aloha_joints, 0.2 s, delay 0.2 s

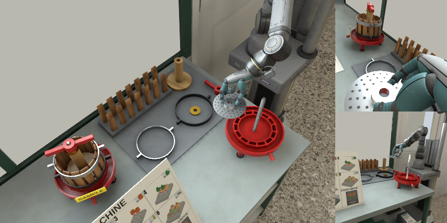R joints -37 9 -5 99 131 -54 -52, 530 170 239, 46 26 -85, 49 -87 0, 19, tips 12 18 105, 12 61 105, 6 38 53. Torso joints 531. Base. Camera 1070 502 1024, -38 -46 -80, -72 69 -6
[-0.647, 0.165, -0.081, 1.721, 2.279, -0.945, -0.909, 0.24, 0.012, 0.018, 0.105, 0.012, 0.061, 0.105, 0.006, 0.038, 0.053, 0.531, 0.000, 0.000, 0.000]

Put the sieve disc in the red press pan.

[-0.801, 0.093, 0.055, 1.662, 2.291, -1.247, -0.812, 0.05, 0.014, 0.036, 0.100, 0.015, 0.042, 0.100, 0.006, 0.038, 0.053, 0.531, 0.000, 0.000, 0.000]
